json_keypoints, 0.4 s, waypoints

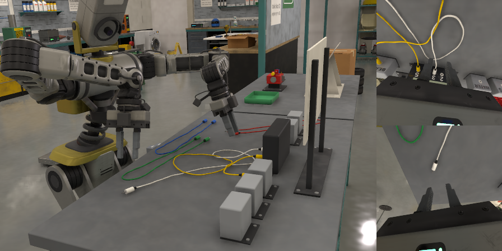R 345 -199 120, 12 -27 -95, 92 40 0, 33. L 462 188 96, 34 6 -94, -19 98 0, 31. Base. Camera 1069 -899 491, -57 77 -29, 81 58 -4
{"right": {"points": [331.3, -166.5, 234.9, 320.9, -210.0, 120.5, 369.5, -188.8, 120.3]}, "left": {"points": [420.8, 180.4, 208.8, 456.8, 213.2, 96.2, 466.4, 163.0, 96.2]}, "base": [0.0, 0.0, 0.000]}

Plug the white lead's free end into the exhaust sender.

{"right": {"points": [326.4, -153.8, 177.5, 309.3, -199.1, 64.6, 361.1, -187.7, 64.6]}, "left": {"points": [421.0, 180.5, 208.8, 456.9, 213.3, 96.2, 466.5, 163.0, 96.2]}}
